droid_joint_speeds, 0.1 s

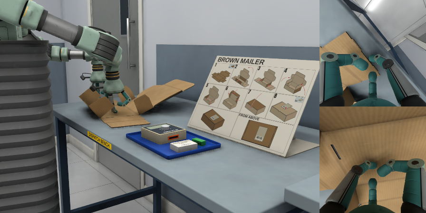R joints 67 2 -94 79 92 -90 52, 465 86 812, 6 8 -99, 56 82 10, 12, tips 0 3 143, 17 10 109, -17 10 108. L joints 30 55 -33 85 98 -107 -39, 449 448 813, 0 -7 -100, -5 100 -7, 11, tips 0 -2 145, 17 -10 108, -16 -10 108. Torso joints 424. Base. Camera 187 -1342 1125, 32 93 -20, 95 -32 0

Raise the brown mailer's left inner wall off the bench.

[0.00, 0.00, 0.00, 0.00, 0.00, 0.00, 0.00, 0.76, 0.000, 0.000, 0.000, 0.000, 0.000, 0.000, 0.000, 0.000, 0.000, 0.01, 0.01, -0.01, 0.03, 0.02, -0.02, 0.03, 0.93, 0.000, 0.000, 0.000, 0.000, 0.000, 0.000, 0.000, 0.000, 0.000, 0.000, 0.000, 0.000, 0.00]
